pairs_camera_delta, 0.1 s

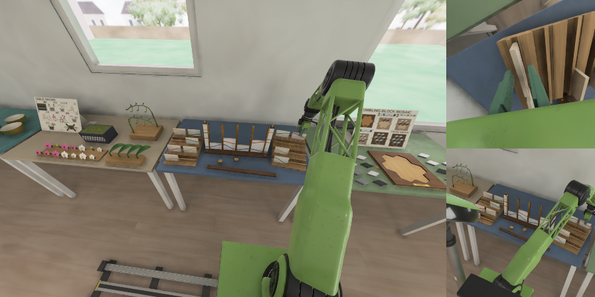R 594 -109 1152, 0 72 70, -25 68 -69, 28. Base. Camera 1588, 0 -72 -70

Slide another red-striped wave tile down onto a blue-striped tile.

position x=+0 y=+0 z=+0 grip=-21
